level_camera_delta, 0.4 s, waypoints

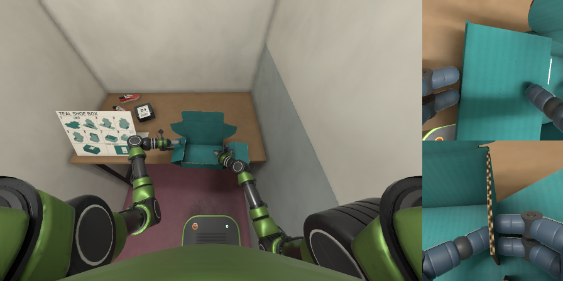R 75 813 455, -2 60 80, 100 3 1, 0, tips 0 -6 129, 12 9 130, -12 10 130. L -212 769 459, 49 79 36, 86 -52 -4, 61, tips 0 40 137, 12 -38 139, -12 -38 139. Base. Head 0 57. Camera 857, 0 84 54, 100 0 0

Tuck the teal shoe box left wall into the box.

R500504499500500500501t500507495i500495497m500496499 L542500499501500509501t500500500i500500500m500501500 B500500500
